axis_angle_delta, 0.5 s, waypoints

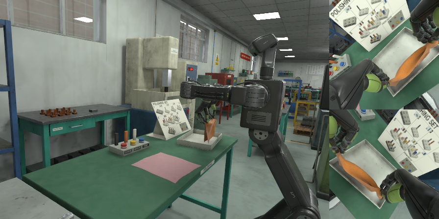R 388 -314 176, -38 -2 -92, 89 25 -38, 0, tips 16 44 122, 21 58 125, 4 57 124, -12 53 122, -27 55 109. L 375 -129 176, -38 -4 -92, -92 10 38, 0, tips 16 -38 126, 22 -51 126, 4 -53 126, -12 -47 122, -28 -49 109. Base. Camera -117 1206 472, 52 -84 -16, -85 -53 5

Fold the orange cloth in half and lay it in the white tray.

right position: 3.8 -1.2 -5.6; rotation: 0.10 -0.99 0.11 8.8; gripper: 0.1; thumb: 0.0 0.5 -0.2; index: 0.0 -0.6 -0.2; middle: 0.0 -0.2 -0.1; ring: 0.0 0.1 0.0; little: 0.0 0.1 0.0
left position: 3.4 -1.3 -5.7; rotation: 0.09 -0.99 0.12 8.6; thumb: 0.1 -2.0 -0.7; index: -0.2 1.0 -0.4; middle: 0.0 0.6 -0.3; ring: 0.0 0.0 0.0; little: 0.0 0.0 0.0
base: 0.0 0.0 0.0
